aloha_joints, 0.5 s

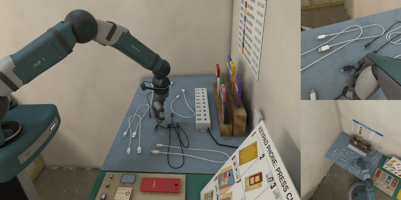R joints -44 59 75 51 -70, 470 359 39, 20 -60 -78, -37 69 -62, 4, tips 18 33 106, 18 61 108, 6 44 74. Torso joints 682. Base. Camera 619 -487 606, -19 87 -46, 98 15 -11
[-0.768, 1.025, 1.313, 0.892, -1.229, 0.05, 0.018, 0.033, 0.106, 0.018, 0.061, 0.108, 0.006, 0.044, 0.074, 0.682, 0.000, 0.000, 0.000]

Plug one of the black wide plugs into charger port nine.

[-0.726, 0.900, 1.559, 0.499, -0.651, 0.05, 0.018, 0.033, 0.106, 0.018, 0.061, 0.108, 0.006, 0.044, 0.075, 0.682, 0.000, 0.000, 0.000]
